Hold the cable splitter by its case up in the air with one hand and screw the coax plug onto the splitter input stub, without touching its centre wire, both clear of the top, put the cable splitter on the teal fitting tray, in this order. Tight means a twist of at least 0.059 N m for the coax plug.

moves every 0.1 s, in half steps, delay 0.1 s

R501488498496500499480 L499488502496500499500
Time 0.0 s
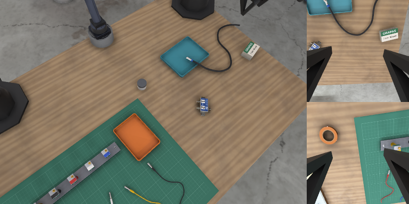C566 R393634231499600504580499560066 L578609375500600501580500560066

R516494495492492498500 L495498488496496501500
R538504491489480497500 L489514467496488505500
R576510483481462494500 L482536442497476511500
R612512482471444491500 L479560418499466518500
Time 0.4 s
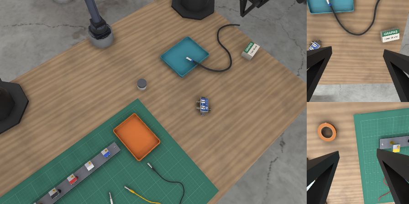C566 R397634230500600499575501566046 L577612372497600501577501564066

R637512483466432490500 L476572407500460521500
R648510488462428488500 L475576405502458521500
R651508498462430486500 L473578402504456522500
R655508507462432486500 L471580397506456523500
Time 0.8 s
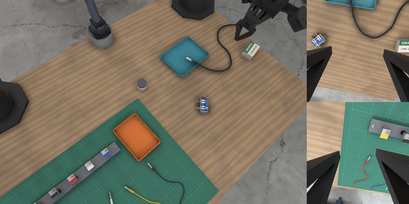C566 R418636227509598482547511587046 L574624358486599502559507580066

R657506519462432486500 L470580393508456521500
R659502527462432486500 L469580395508456521500
R654496536464434487500 L469580396509458519500
R647492545464436487500 L468578400509460517500
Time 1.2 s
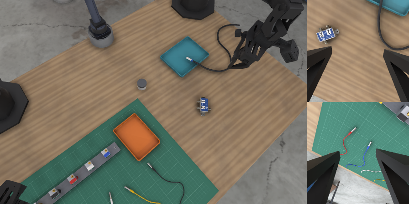C566 R441637230524592470515527595046 L570638343474597503537507593066

R641488553466438488500 L465580402509462517500
R634488560466440488500 L462584405508464515500
R630490567466442488500 L462584413507470512500
R626492574467444486500 L462576426503478509500
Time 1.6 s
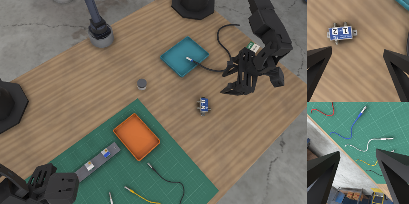C566 R460636237539585465490542590046 L566651331466594504518502598066

R626492582465444485500 L467566444502488507500
R625490590465444483500 L473554465501494504500
R620488599465444483500 L481538480
R616490606467444484500 L487518488
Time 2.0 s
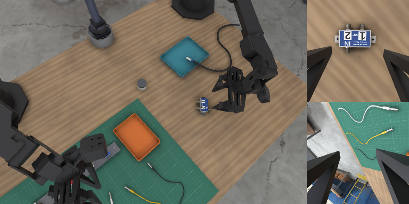C566 R481635251557574465466560572046 L561664324463593505511499599066

R607490614468444482500
R601490621468446482500
R592492624470448481500
R586494624470452481500
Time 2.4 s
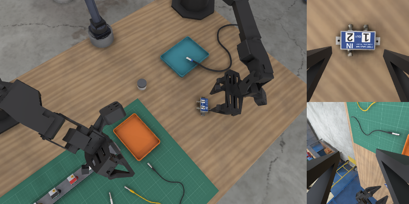C566 R496634268572563472454574549046 L560665323463593505511499599066

R578496628471454479500
R572496635471456479500
R561494629475460480500
R547494608480466483500
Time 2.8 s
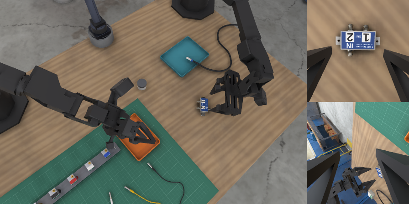C566 R508634288584552482453585525046 L560665323463593505511499599066

R535492586483474487500
R527492571485478489500
R524492572487478488500
R529494599484472485500
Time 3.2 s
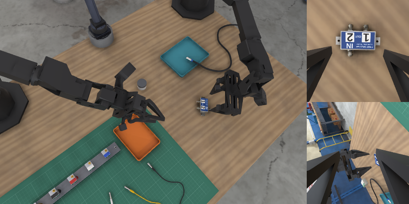C566 R512634300588546489455589512046 L560665323463593505511499599066

R530496628479464481500
R525498645478462477500
R517496649482466476500
R513498650493474475500
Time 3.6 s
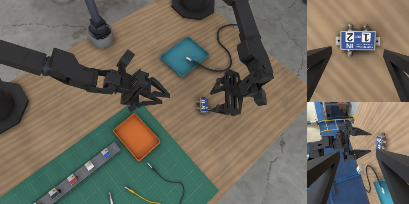C566 R516634319593536501464593494046 L560665323463593505511499599066

R508500651504484474500
R501504655510490474500
R489508653512498474500
R479514638509502476500
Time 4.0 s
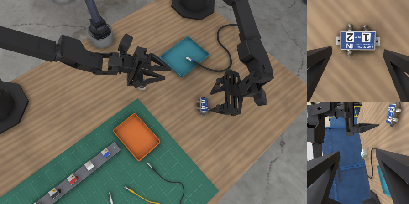C566 R517635342597524509477597493046 L560665323463593505511499599066

R473520617508508480500
R472522586505508485500
R474518557503508490500
R482510532502506494500
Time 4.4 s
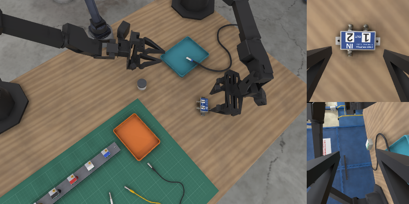C566 R513639357599515506485599496046 L560665323463593505511499599066

hold
hold
hold
R499494502
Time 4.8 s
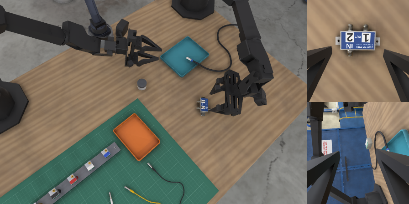C566 R512640359599514504486599497046 L560665323463593505511499599066

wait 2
L495498496501498504500
L494508498502494509500
L492518500501492511500
L492520498501492511500
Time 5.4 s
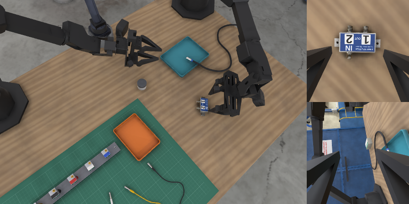C566 R512640359599515504486599497046 L559667323460591505509498600066

L490524499500494508500
L487522500
L485516500499500504500
L486510498
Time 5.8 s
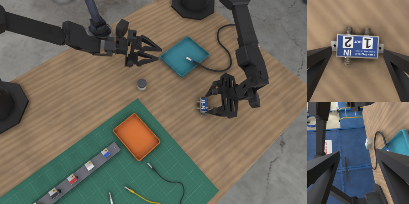C566 R512640359599515504486599497046 L558672323457590505507498600066

hold
hold
hold
L494494498498500501460
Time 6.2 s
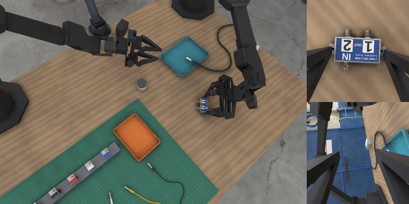C566 R512640359599515504486599497046 L557673323456590506508498600066

L494494498498500499460
L495494496498500499460
L495492496498502499460
L495490496498500499490
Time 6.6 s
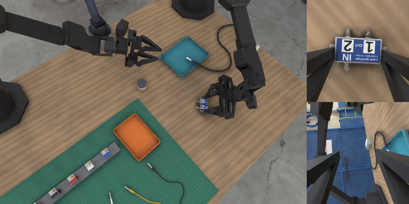C566 R512640359599515504485599497046 L557673324456590506507497600054

L495490496498500499490
L495490496498500499490
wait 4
L495458496494500498500
L493424502492500500500
L485384521
L475346541489498501500
L462330555484494504500
L448340568484492505500
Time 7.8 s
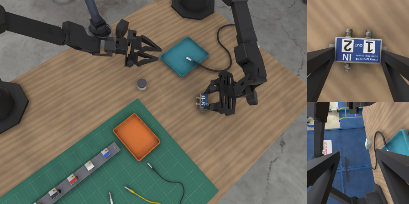C566 R512640359599515504485599497046 L555665328456589506507496600054

L440362580485490508500
L435380589487488509500
L434394593488488511500
L432404594490486512500
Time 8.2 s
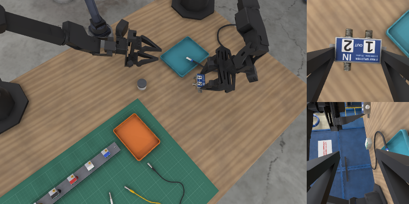C566 R512640359599515504485599497046 L547650340452588502501498600054

L427414595490488512500
L424422592492488512500
L421430582493490510500
L423438568493492508500
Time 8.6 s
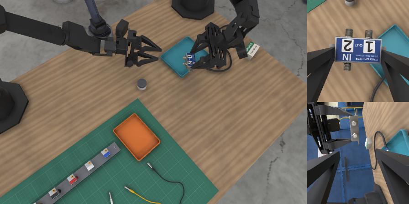C566 R512640359599515504485599497046 L537641355447585498494498600054

L429446547492494506500
L443454531
L459460517
hold
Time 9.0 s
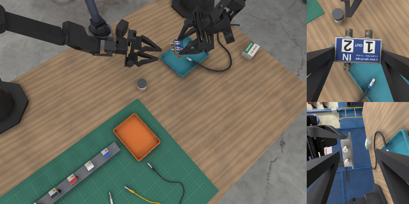C566 R512640359599515504485599497046 L527637362445583497491498600054

hold
hold
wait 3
R517480507499498496500
R533470514499494496500
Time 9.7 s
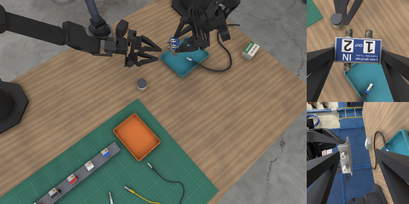C566 R512640359599515504485599497046 L525637362445583497491498600054

R551460520498492493500
R562458517498492493486
R563466513
R560476508499496496500
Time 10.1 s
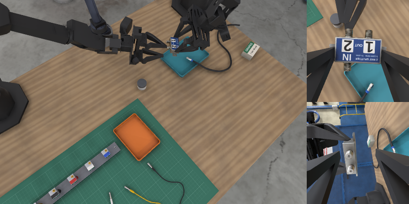C566 R519637362599513508487599495036 L525637362445583497491498600054

R549484504501498496500
R539488501
hold
hold
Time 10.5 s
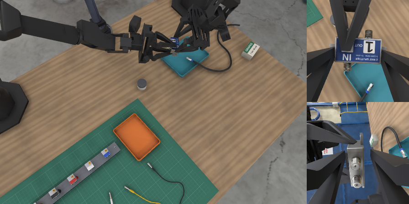C566 R525637363599513509487599495032 L525637363445583497491498600054

hold
hold
R507482498
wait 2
R504474499502500494500
R504466501503500490468
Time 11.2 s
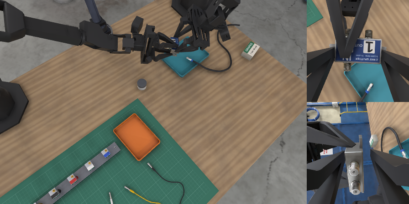C566 R526637363599513509487599495032 L525637363445583497491498600054

hold
R502466501
hold
R502472501
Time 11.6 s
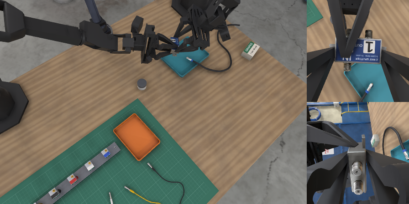C566 R526636363599512509489599495017 L525637363445583497491498600054

hold
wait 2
L498472501491500502512
hold
hold
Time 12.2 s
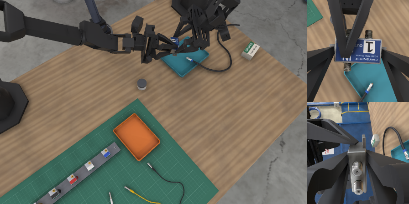C566 R526636363599512509489599495017 L525637363445583497491498600065

hold
R502468501 L510468503
R501464502 L530460505489500501500
R501462502 L560466508490504499500
L590486515490512497500
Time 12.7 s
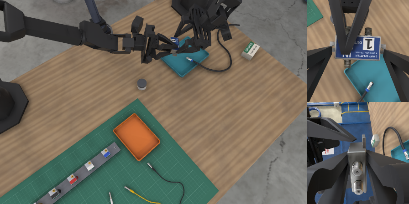C566 R526636362599512509489599495017 L529636363444583497492499600066

L607516520492524493500
L609546525490540491500
L596576529490552491462
L574600533492560493500
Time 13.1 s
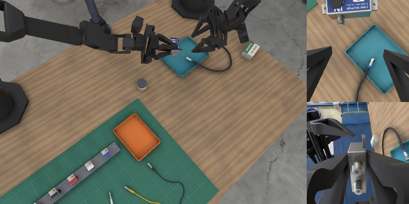C566 R526637362599512509488599495017 L544641366448585502511505599061

L546604535493556496500
L522600532494544498500
L503586524496530501500
L491566516
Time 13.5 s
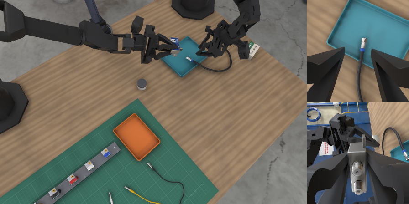C566 R526636362599512509488599495017 L550656371451586512538508592028

L484546510
hold
hold
hold
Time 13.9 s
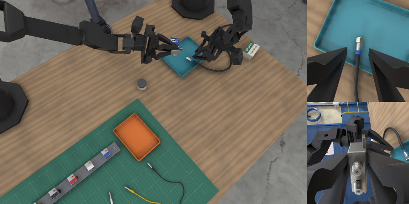C566 R526636362599512509488599495017 L548662372452586514540508591028

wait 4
L491510503500504500500
L486520506500506500500
L479530508502508499500
L476536509
